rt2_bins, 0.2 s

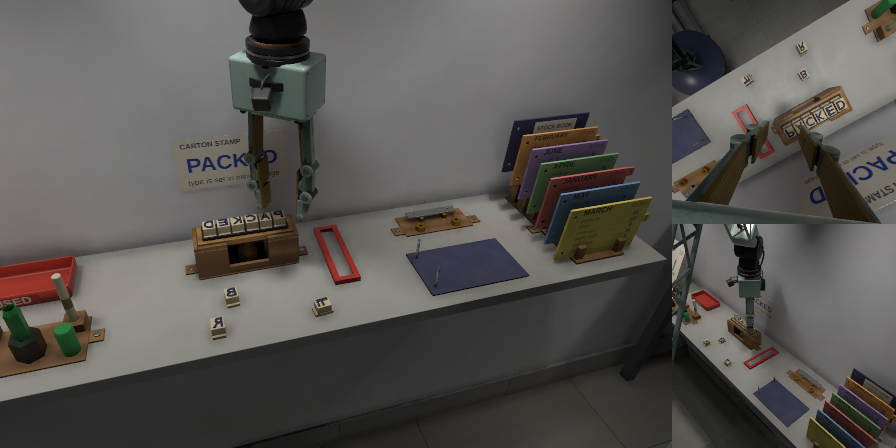R 459 -620 136, 1 0 -100, 80 -60 1, 61. Camera 579 67 578, -24 -78 -58, -96 28 2

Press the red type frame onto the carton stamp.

0 97 131 126 126 127 182 167
